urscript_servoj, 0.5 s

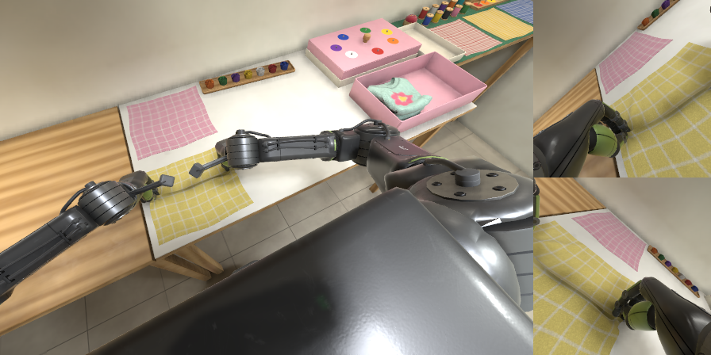R joints 45 35 -71 116 18 -84 72, 446 -92 16, 1 1 -100, 100 1 1, 0, tips 16 63 114, 24 44 121, 4 47 122, -13 48 122, -28 51 109. L joints 52 44 -79 117 24 -76 74, 451 138 15, 0 1 -100, -100 3 0, 0, tips 15 -48 121, 23 -55 125, 5 -53 125, -13 -49 122, -27 -52 109. Torso joints 398. Base. Head -27 60. Camera 81 -30 570, 44 -23 -87, -46 -89 0
servoj([0.7811, 0.6041, -1.2393, 2.0222, 0.3106, -1.4738, 1.2584]) # right
rq_move(255) # right
set_thumb([0.016, 0.063, 0.114]) # right
set_index([0.024, 0.044, 0.121]) # right
set_middle([0.004, 0.047, 0.122]) # right
set_ring([-0.013, 0.048, 0.122]) # right
set_little([-0.028, 0.051, 0.109]) # right
servoj([0.9105, 0.7667, -1.3705, 2.0424, 0.4143, -1.3336, 1.2889]) # left
rq_move(255) # left
set_thumb([0.015, -0.048, 0.121]) # left
set_index([0.023, -0.055, 0.125]) # left
set_middle([0.005, -0.053, 0.125]) # left
set_ring([-0.013, -0.049, 0.122]) # left
set_little([-0.027, -0.052, 0.109]) # left
set_torso([0.398])
set_base([0.000, 0.000, 0.0000])
set_head([-0.4789, 1.0524])

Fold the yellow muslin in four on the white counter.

servoj([0.7873, 0.5976, -1.2339, 2.0412, 0.3170, -1.5010, 1.2603]) # right
rq_move(210) # right
set_thumb([0.015, 0.029, 0.124]) # right
set_index([0.023, 0.067, 0.125]) # right
set_middle([0.004, 0.065, 0.125]) # right
set_ring([-0.012, 0.069, 0.121]) # right
set_little([-0.028, 0.067, 0.109]) # right
servoj([0.9187, 0.7683, -1.3625, 2.0617, 0.4261, -1.3541, 1.2882]) # left
rq_move(186) # left
set_thumb([0.015, -0.020, 0.124]) # left
set_index([0.021, -0.071, 0.124]) # left
set_middle([0.004, -0.070, 0.125]) # left
set_ring([-0.013, -0.069, 0.122]) # left
set_little([-0.027, -0.069, 0.109]) # left
